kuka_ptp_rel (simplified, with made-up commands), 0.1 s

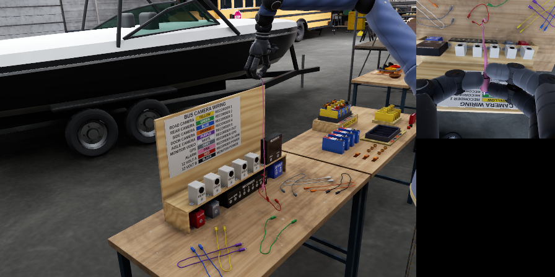R joints 150 43 -139 92 -84 32 63, 766 -479 694, 13 -7 -99, 49 87 1, 3, tips 0 -14 158, 15 9 159, -15 13 161. Torso joints 907. Base. Camera 553 1134 1012, 26 -90 -35, -97 -26 -5

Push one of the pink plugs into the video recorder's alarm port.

PTP_REL {A1 0.69, A2 -0.89, A3 -0.80, A4 -0.92, A5 -0.08, A6 1.09, A7 -0.79}
GRIP(0.0)
